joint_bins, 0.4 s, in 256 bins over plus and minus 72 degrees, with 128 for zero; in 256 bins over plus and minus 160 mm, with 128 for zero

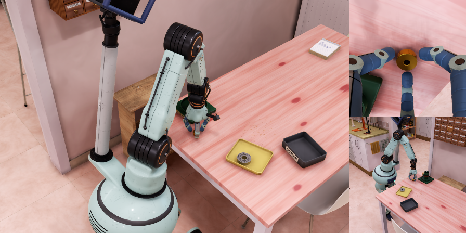R joints -21 13 133 -11 24 -140, 299 124 765, 0 -1 -100, -99 15 0, 39, tips 0 -29 147, 23 13 147, -24 13 146. Torso joints 143. Base. Camera -628 -840 2056, 48 57 -67, 77 -64 0

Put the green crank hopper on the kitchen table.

126 113 124 133 146 127 119 128 127 128 131 130 128 126 129 128 128 128 128 128
